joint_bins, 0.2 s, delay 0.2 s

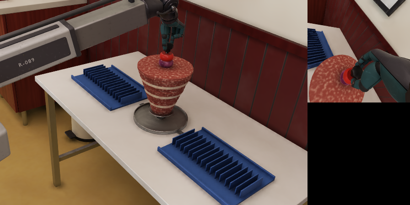R joints 26 103 229 21 -72 -36, 778 -269 350, 0 -1 -100, 99 16 0, 39, tips 14 20 122, 24 72 123, 7 75 123, -8 31 78, -18 32 70. Torso joints 632. Base. Camera -418 -869 886, 76 40 -52, 51 -86 7

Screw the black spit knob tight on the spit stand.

114 128 131 67 114 230 53 129 135 125 128 123 127 128 123 126 128 128 127 129 127 126 128 128 128 128
